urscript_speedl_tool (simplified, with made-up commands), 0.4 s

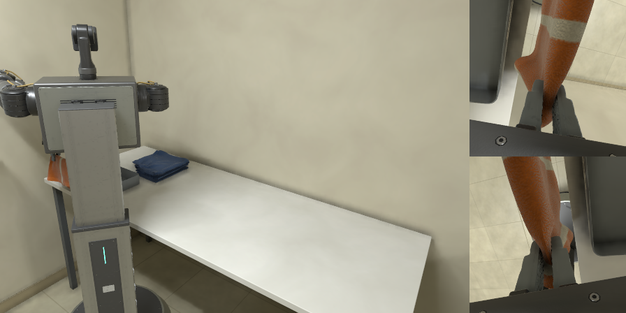R -756 664 1515, -14 98 -11, 54 17 83, 11. L -894 664 1604, -5 98 -17, -54 -17 -82, 12. Base. Camera 850, 1 36 93, 100 -4 0

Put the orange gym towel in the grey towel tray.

right: speedl(in_tool([-0.005, 0.016, 0.092, 0.00, 0.00, 0.00]), a=5)
right: rq_move(242)
left: speedl(in_tool([-0.003, -0.015, 0.092, 0.00, 0.00, 0.00]), a=5)
left: rq_move(238)
set_base([0.000, 0.000, 0.000])
